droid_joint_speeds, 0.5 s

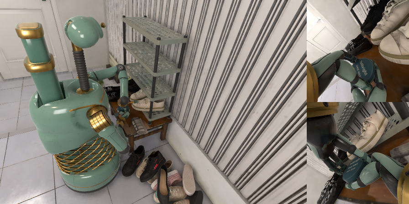R joints 24 14 92 90 -77 28 21, 292 162 343, -3 100 0, 99 3 -13, 40, tips 13 3 105, 19 80 105, 4 32 102. L joints 103 7 53 119 93 97 22, 295 150 362, 13 12 -98, 5 -99 -12, 73, tips 13 5 105, 18 -81 106, 3 -80 106. Torso joints 177. Camera -5 -727 1150, 42 66 -62, 88 -47 9

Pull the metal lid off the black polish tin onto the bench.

[0.00, 0.00, 0.00, 0.00, 0.00, 0.00, 0.00, 0.71, 0.001, 0.013, -0.005, -0.001, -0.008, -0.003, 0.000, 0.000, 0.000, 0.02, 0.01, 0.01, 0.02, 0.02, 0.01, 0.00, 0.28, 0.000, 0.000, 0.000, 0.000, 0.000, 0.000, 0.000, 0.000, 0.000, 0.000]
